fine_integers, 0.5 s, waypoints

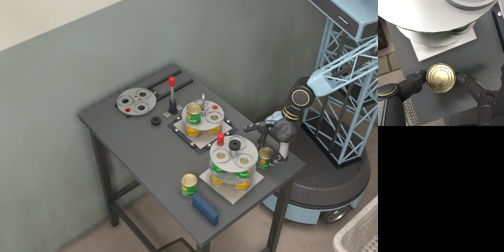R 539 328 57, 34 -3 -94, -8 -100 0, 49, tips 0 -37 175, 30 117 163, 0 35 177, -30 116 164. Base. Camera 1225 1204 1324, -28 -63 -72, -91 41 0
53924,32761,5677,30775,-1233,5432,4874,0,-3748,17545,3034,11730,16305,0,3456,17749,-3035,11606,16356,0,0,0

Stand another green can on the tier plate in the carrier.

54521,32412,13883,30750,-1244,5600,3373,0,-2278,17258,3034,10211,17330,0,1267,17114,-3034,10070,17347,68,0,-6
